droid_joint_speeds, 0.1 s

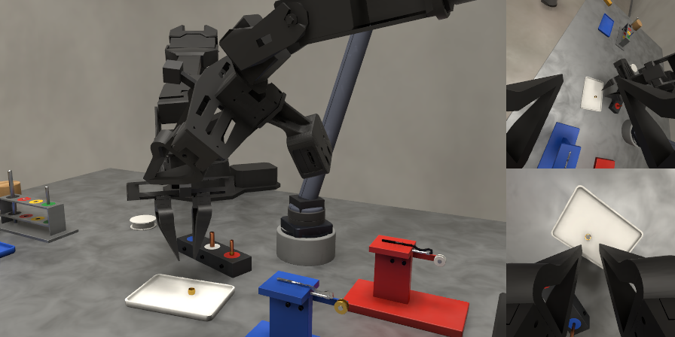R joints 72 33 74 4 57 161, 219 63 62, 2 27 -96, 100 -3 2, 21. L joints 50 -35 135 7 29 -157, 262 209 227, 45 -63 -63, -50 -76 41, 66. Camera 340 694 321, -33 -92 -21, -94 33 -1

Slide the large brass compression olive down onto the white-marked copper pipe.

[-0.02, 0.07, -0.07, -0.02, 0.02, 0.00, 0.69, 0.00, 0.00, 0.00, 0.00, 0.00, 0.00, 0.00]
